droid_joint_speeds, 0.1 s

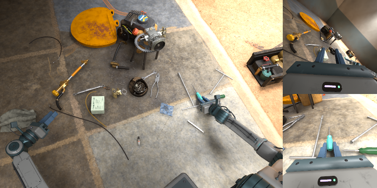R joints -17 52 81 11 -11 -132, 513 -678 24, 83 -25 -50, -29 -96 0, 20. L joints 47 3 41 88 -70 130, 822 90 210, 38 -92 -9, -69 -35 64, 33. Torso joints 25. Camera 228 87 1167, 39 -36 -85, -61 -79 6

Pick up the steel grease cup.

[-0.01, 0.00, 0.00, 0.00, 0.01, 0.00, 1.00, 0.00, 0.00, 0.00, 0.00, 0.00, 0.00, 0.70, 0.000]
